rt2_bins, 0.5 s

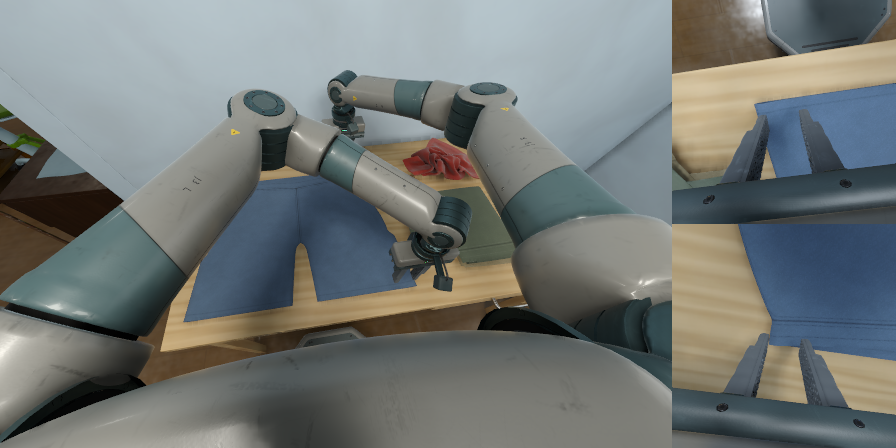R 739 -128 865, -1 0 -100, 0 100 0, 40. L 299 -225 858, -1 0 -100, 0 100 0, 40. Base. Head -9 57. Camera 126 -13 1436, 53 -8 -84, -15 -99 0

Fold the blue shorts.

0 129 129 127 128 128 128 175 128 126 126 128 128 128 175 128 128 128 128 128
